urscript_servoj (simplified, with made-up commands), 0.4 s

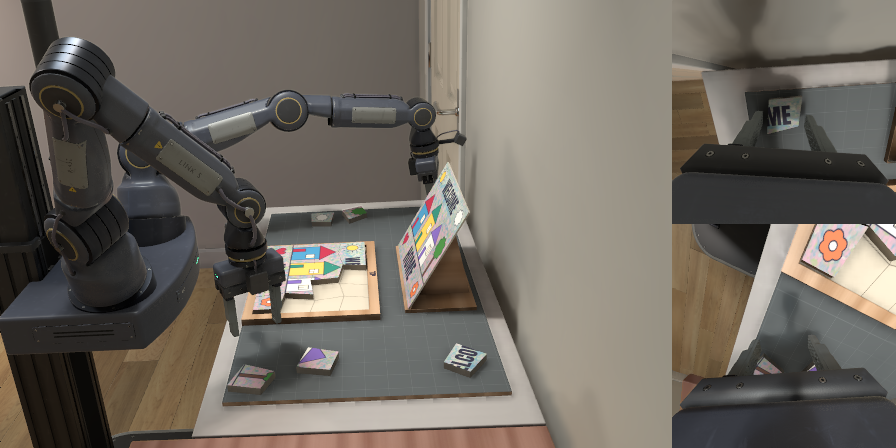R joints 32 19 25 125 -42 43 -95, 350 -275 68, 0 1 -100, 88 48 1, 68. L joints 7 76 -5 18 -12 76 -16, 728 301 48, 15 -2 -99, -16 -99 0, 60. Torso joints 507. Base. Camera 535 -1330 697, -3 92 -39, 100 1 -6
right: servoj([0.5560, 0.3260, 0.4324, 2.1800, -0.7300, 0.7488, -1.6516])
right: rq_move(97)
left: servoj([0.1223, 1.3186, -0.0950, 0.3100, -0.2155, 1.3202, -0.2862])
left: rq_move(115)
set_torso([0.507])
set_base([0.000, 0.000, 0.0000])

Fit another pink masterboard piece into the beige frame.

right: servoj([0.6472, 0.3098, 0.2682, 2.0901, -0.6336, 0.7145, -1.3263])
left: servoj([0.1223, 1.3191, -0.0951, 0.3090, -0.2156, 1.3204, -0.2861])
